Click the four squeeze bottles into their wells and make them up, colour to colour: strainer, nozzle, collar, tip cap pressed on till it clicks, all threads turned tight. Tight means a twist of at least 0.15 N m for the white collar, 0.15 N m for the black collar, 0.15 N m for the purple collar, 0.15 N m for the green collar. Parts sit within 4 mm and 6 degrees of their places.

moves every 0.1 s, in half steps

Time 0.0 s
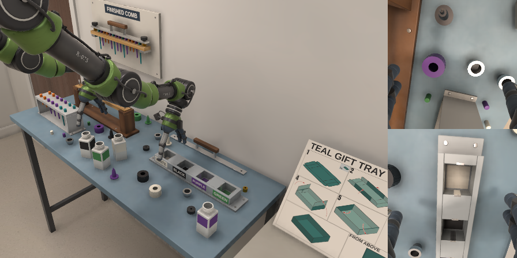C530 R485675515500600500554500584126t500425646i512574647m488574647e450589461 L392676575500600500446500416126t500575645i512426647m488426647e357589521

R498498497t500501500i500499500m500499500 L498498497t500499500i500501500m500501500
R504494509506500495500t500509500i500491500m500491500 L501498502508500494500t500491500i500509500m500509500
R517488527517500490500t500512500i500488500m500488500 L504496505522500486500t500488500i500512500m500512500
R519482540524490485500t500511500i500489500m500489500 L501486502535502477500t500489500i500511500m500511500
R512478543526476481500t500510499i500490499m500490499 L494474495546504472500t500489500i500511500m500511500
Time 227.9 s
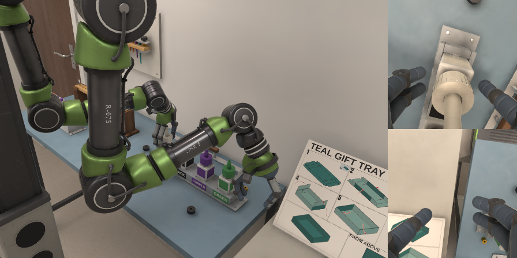C530 R546648415500600500414500550052t500465646i512533646m488534646e455615389 L480671522500600500552500585067t500543645i512459646m488458646e392616472

hold
hold
L496472499t500491500i500509500m500509500
L496446499t500488500i500512500m500512500
L492430503t500488500i500512500m500512500
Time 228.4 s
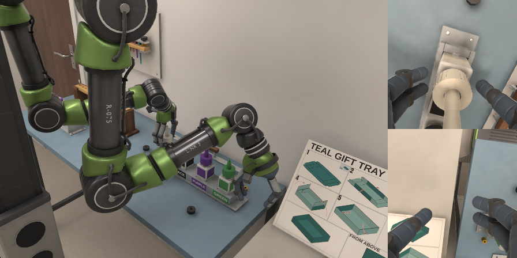C530 R546648415500600500414500550052t500465646i512533646m488534646e455615389 L480670522500600500552500585060t500539645i512462646m488462646e392616472

L483436511500496500500t500488500i500512500m500512500
L462460527500488500500t500488500i500511500m500512500
L440486544500480500500t500499500i500501500m500501500
L414508561501470499500t500497500i500502500m500502500
L397520573501462499500t500497500i500504500m500504500
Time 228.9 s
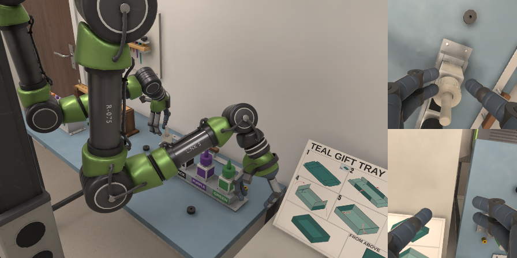C530 R546649415500600500414500550052t500465646i512533646m488534646e455615389 L472661528500600500544500590034t500526645i512474646m488475646e389616471

L386528581503452500500i500504500m500505500
L383530584503446500500i500504500m500505500
L382530586504442501500i500501500m500501500
L382530586504438501500t500497499i500502499m500502499
L382530586504434501500t500499500i500501500m500501500
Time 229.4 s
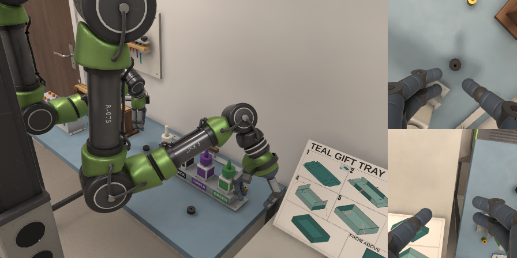C530 R546648415500600500414500550052t500465646i512533646m488534646e455615389 L450667545501600502510498599024t500521645i512479646m488480646e384616468

L383530584504432501500t500497500i500502500m500502500
L383530584504430501500t500498500i500501500
L382530586506428503500t500501500i500501500m500500501
L382530586506428503500m500499500
L382530586506428503500
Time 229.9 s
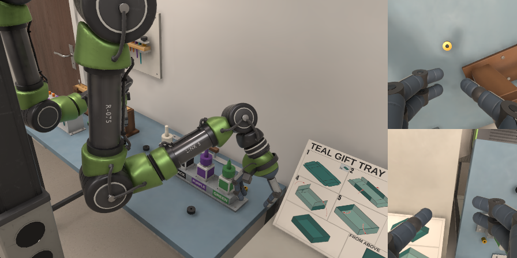C530 R546648415500600500414500550052t500465646i512533646m488534646e455615389 L429672560499600503468497595021t500519645i512480646m488481647e387616471

L382530586504430504500i500500501
L382530586504432504500
L383528587504434504500
L383528587503436503500
L383528587503440503500
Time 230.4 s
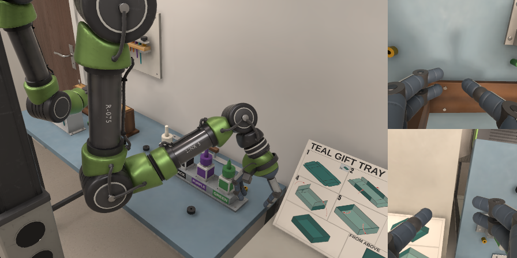C530 R546648415500600500414500550052t500465646i512533646m488534646e455615389 L404679579496600504426494567023t500521645i512480647m488480646e391615484

L383528587501446504500
L387528583501452504500
L395530576501460504500
L418534557501470501500
L444534537501482501500
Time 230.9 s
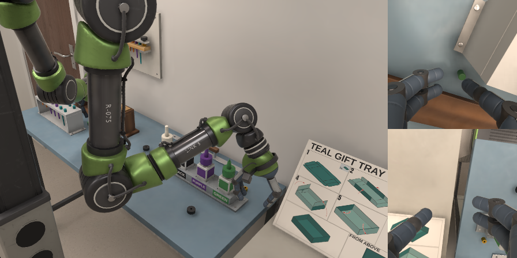C530 R546648415500600500414500550052t500465646i512533646m488534646e455615389 L382686595493600503409492540023t500521645i512480647m488480646e391610503

L472526517501490501500
hold
hold
hold
hold
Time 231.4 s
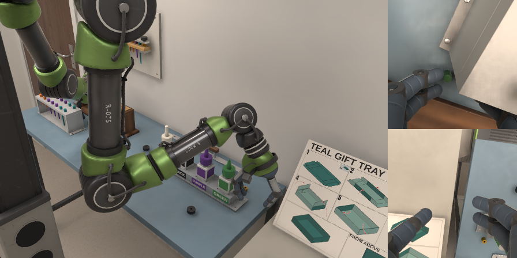C530 R546648415500600500414500550052t500465646i512533646m488534646e455615389 L379689597492600503407491536023t500521645i512480647m488480646e390608508

hold
hold
hold
L501498499
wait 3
R510488496500492500500 L500510497t500497500i500505499m500504500
R523478491500482500500 L501522496t500496500i500506499
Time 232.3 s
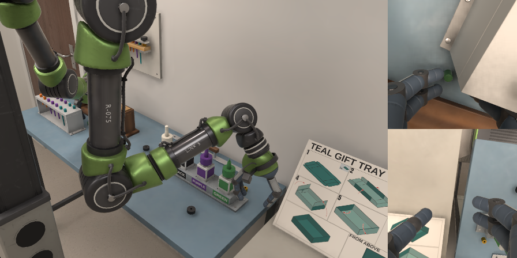C530 R546648415500600500413500550052t500465646i512533646m488534646e455615389 L379689598492600503407491536022t500520645i512481647m488481646e390608508

R542478488500466500500 L501528496m500504500
R554486485500456500500 L501526499t500496500i500505500m500504500
R554506485500458500500 Lt500496500i500504500m500504500
R541518487501468499500 L500508497t500496500m500504500
R524520490 Lt500501500i500499500m500500501
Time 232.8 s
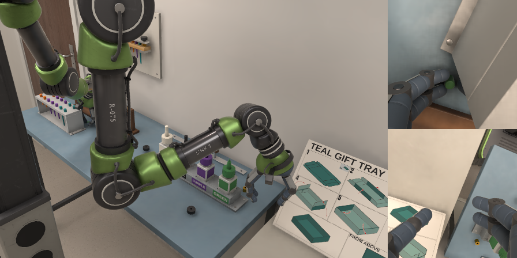C530 R555647413499600500404499527052t500465646i512533646m488534646e460616392 L379694597492600503407491536010t500514645i512488646m488487646e391607510

R511512494501490499500 Lt500498499i500502499m500502499
Lt500498500i500501500m500502500
L499494499t500497499m500502499
R499500499 L500470497500502500500i500501500m500502500
L504438496500504500500t500498500i500501500
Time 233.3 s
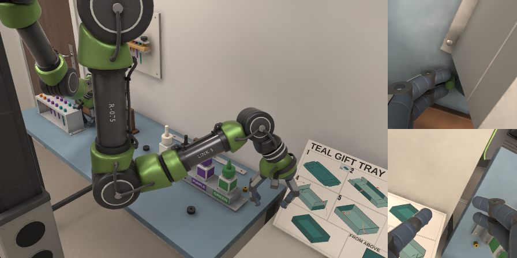C530 R557648413500600500403500523052t500465646i512533646m488534646e460616392 L379693597492600503407491536006t500512644i512489646m488489646e391607510

L513410487500506500500t500499500
L522392480500508500500
L534390469500510500500t500499500i500502500m500502500
L545394460500512500500m500502499
L559402449500514500500
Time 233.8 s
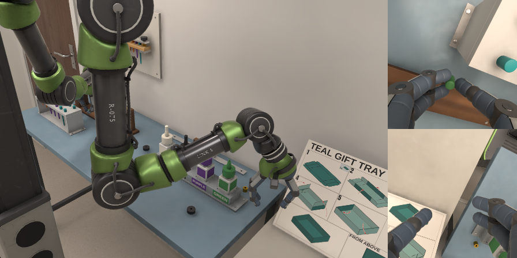C530 R556648413500600500403500523052t500465646i512533646m488534646e460616392 L384674594492600504409491541005t500512645i512490646m488489647e391611499

L572408439500514500500t500498499m500502499
L584416429499516499500
L597424419499518499500
L605434413499520499500
L610442409500520500500
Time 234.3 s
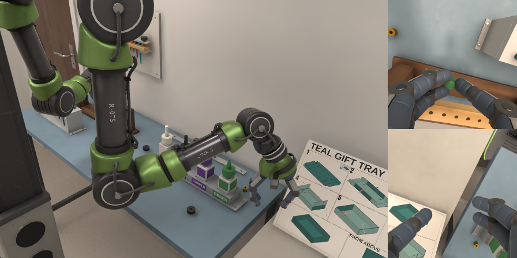C530 R556648413500600500403500523052t500465646i512533646m488534646e460616392 L399659582493600505414491550004t500511644i512490646m488490646e392614487

L612452406500522500500
L614460404499522499500i500502499
L618468403499522499500
L618474403499524499500
L619480402497524500500
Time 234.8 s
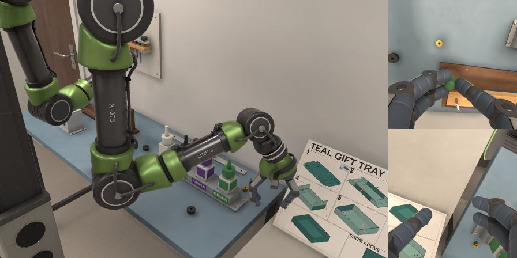C530 R556648413500600500403500523052t500465646i512533646m488534646e460616392 L424650562493600506423491563004t500511644i512491646m488490646e392616479

L619484402499524499500
L619488402499524499500
L619490402499526499500
L621494403499526499500
L621496403499526499500
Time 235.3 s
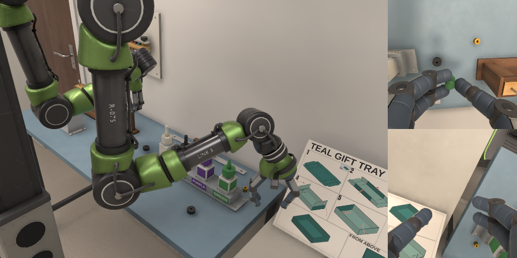C530 R557648413500600500403500523052t500465646i512533646m488534646e460616392 L445647545494600507434491574004t500511644i512491646m488490646e395616476

L622498401499524499500
L621498400499524499500
L622498401499524499500
L619498402499524499500
L621498403499524499500
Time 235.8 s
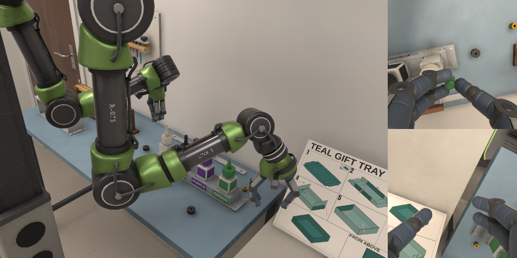C530 R557648413500600500403500523052t500465646i512533646m488534646e460616392 L471647524495600508448491585004t500511644i512491646m488490646e404614476

L619498402499524499500
L619498402499524499500
L618498400499522499500
L617498402499522499500
L617496402499520499500
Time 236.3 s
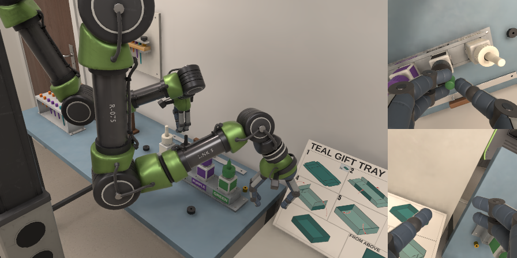C530 R557649413500600500403500523052t500465646i512533646m488534646e460616392 L495647504496600508462491592004t500511644i512491646m488490646e420610473

L618496403499520499500
L618496403499518499500
L618496403499518499500
L615496403499516499500
L612498406500514497500
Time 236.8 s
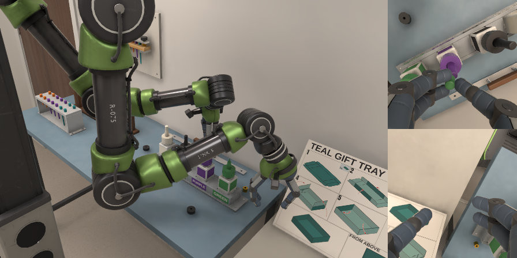C530 R557649413500600500403500523052t500465646i512533646m488534646e460616392 L519647485497600508474491596004t500511644i512491646m488490646e439600467

L604502412500512497500
L580512430500510497500
L552520453
L525518474
L508510491
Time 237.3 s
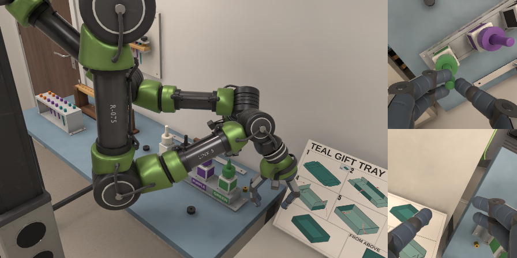C530 R557649413500600500403500523052t500465646i512533646m488534646e460616392 L535649472498600509480491598004t500511644i512491646m488490646e454587461

hold
hold
hold
hold
hold
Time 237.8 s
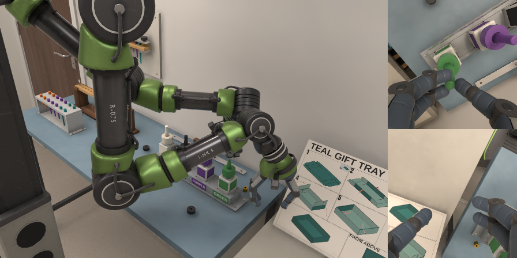C530 R557649413500600500403500523052t500465646i512533646m488534646e460616392 L536650472499600508480492598004t500511644i512491646m488490646e454586460

hold
L496498501
R497498503
hold
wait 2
L494504503487500499500
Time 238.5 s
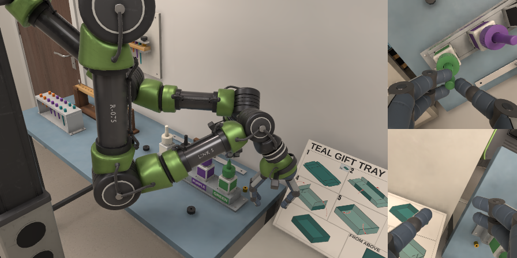C530 R557649413500600500403500523052t500465646i512533646m488534646e460616392 L536650472499600508480492598004t500511644i512491646m488490646e454586461

L494510503476500496500
L493516504476500496500
L494520503
L496520501
L497520500497500500500
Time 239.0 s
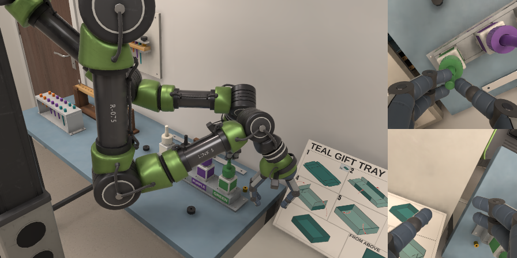C530 R557649413500600500403500523052t500465646i512533646m488534646e460616392 L535653473500600497480503598004t500511644i512491646m488490646e452588464

hold
hold
hold
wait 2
L497502500i500501500m500501500
Lt500499500i500501500
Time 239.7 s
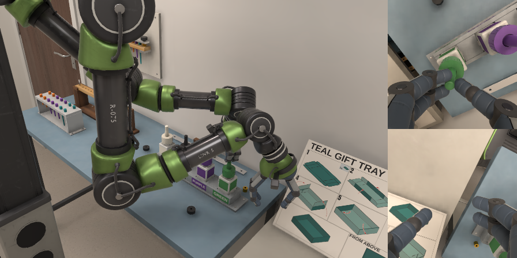C530 R557649413500600500403500523052t500465646i512533646m488534646e460616392 L535655473500600496480504598003t500511644i512491646m488490646e453588464

Lt500501500i500499500m500499500
Lt500503500i500498500m500498500
Lt500504500i500496500m500496500
L497500500500504500500t500505500i500495500m500495500
L497504497503526500500t500513500i500486500m500487500
L497508497504548499500t500520501i500479500m500480500
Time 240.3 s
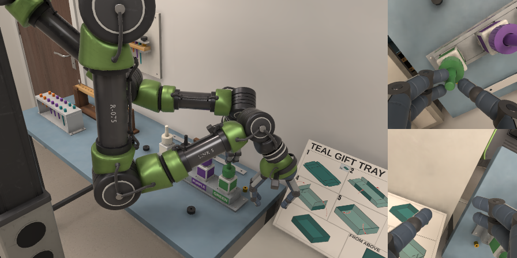C530 R557649413500600500403500523052t500465646i512533646m488534646e460616392 L535655473500600497483503599015t500517644i512485646m488484646e452588464

R496498499 L496510496504558499500t500526501i500473500m500474500
L497508497503554500500
L496508499503554500500i500487500
L499508499501558499500m500495500
L497510497501562499500
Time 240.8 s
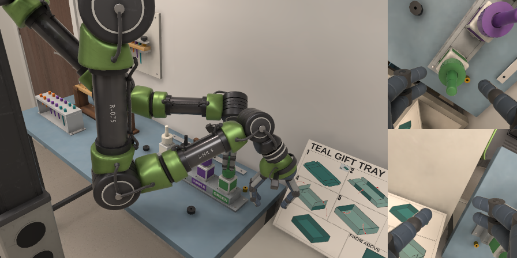C530 R557649413500600500403500523052t500465646i512533646m488534646e460616392 L535657472499600499517501598066t500542645i512460646m488459646e446594463

L497514497501560499500
L496532499501552499500
L496556499501540499500
L497578500500524497500
L497590500500512497500
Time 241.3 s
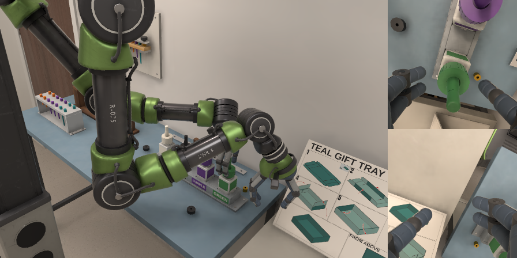C530 R557649413500600500403500523052t500465646i512533646m488534646e460616392 L535663472499600500551501586067t500543645i512458646m488459646e441598464

L497578500
L497560500
L494538500
L494524500
L494518500
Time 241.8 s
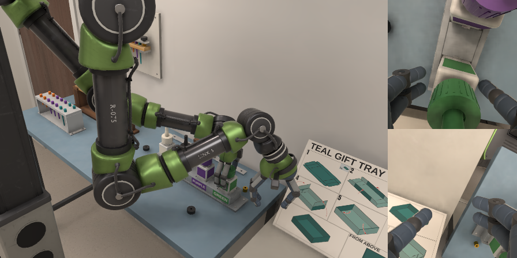C530 R557649413500600500403500523052t500465646i512533646m488534646e460616392 L535677472500600500554500584067t500543645i512458646m488459646e443597464

L494516500500500500500
L492520500
L490524501
L489530500
L487534502
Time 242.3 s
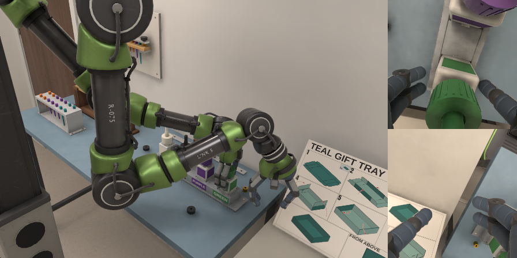C530 R556648413500600500403500523052t500465646i512533646m488534646e460616392 L536678472501600500554499584067t500543645i512458646m488459646e444596464

hold
L486530500
L489520500
L490506501
L493492501
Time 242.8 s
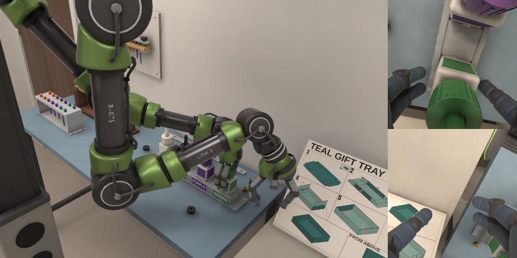C530 R556649413500600500403500523052t500465646i512533646m488534646e460616392 L536678472501600500554500584067t500543645i512458646m488459646e444596464

L496476501
L497464500
L497456500
L496464499
hold
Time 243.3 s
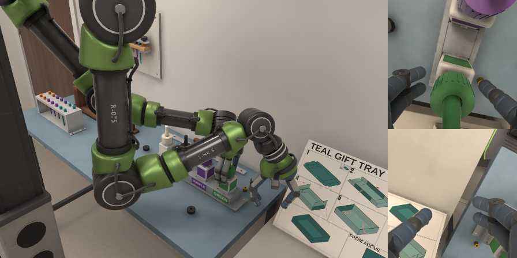C530 R557649413500600500403500523052t500465646i512533646m488534646e460616392 L536672472500600500554500584067t500543645i512458646m488459646e441598464

hold
hold
hold
L497472500t500508500i500492500m500492500
L496444501t500511500i500489500m500488500
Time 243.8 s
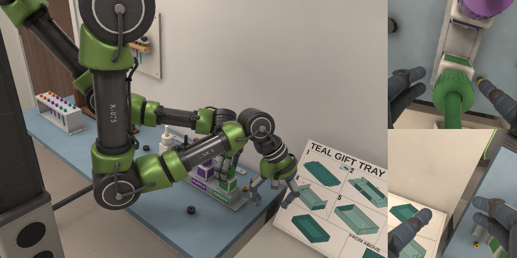C530 R557649413500600500403500523052t500465646i512533646m488534646e460616392 L535671472500600500554500584069t500544645i512457646m488458646e441598464

L490426501
L480426500500502500500i500494500m500494500
L456434502
L429440503500506500500t500501500
L400442505500508500500
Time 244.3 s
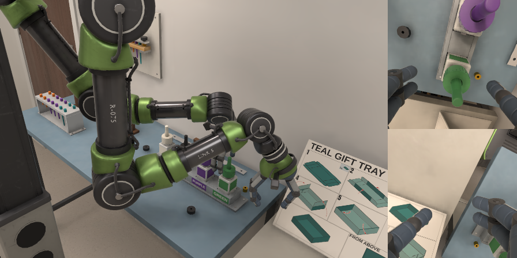C530 R557649413500600500403500523052t500465646i512533646m488534646e460616392 L531657472500600500555500584089t500554645i512447647m488447647e434603465

L380442505500510500500
L367442507500512500500
L364442507500512500500
L361442507500514503500
L363442508500514503500
